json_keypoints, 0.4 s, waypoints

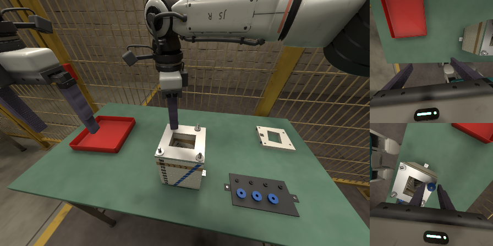R 467 45 211, -1 -1 -100, 99 16 -1, 40. L 373 300 266, 0 0 -100, -1 -100 0, 128. Base. Head 1 41. Camera 154 1 472, 76 1 -65, 2 -100 0
{"right": {"points": [468.0, 45.3, 331.0, 437.2, 39.7, 211.3, 496.8, 49.7, 210.8]}, "left": {"points": [373.4, 299.8, 386.4, 372.2, 225.7, 266.4, 374.2, 373.7, 266.3]}, "base": [0.0, 0.0, 0.000], "head": [0.019, 0.713]}

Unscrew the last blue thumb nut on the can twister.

{"right": {"points": [468.1, 44.3, 323.0, 450.4, 41.3, 203.1, 485.2, 47.3, 203.0]}, "left": {"points": [373.5, 300.3, 386.2, 372.1, 226.1, 266.3, 374.2, 374.1, 266.0]}}
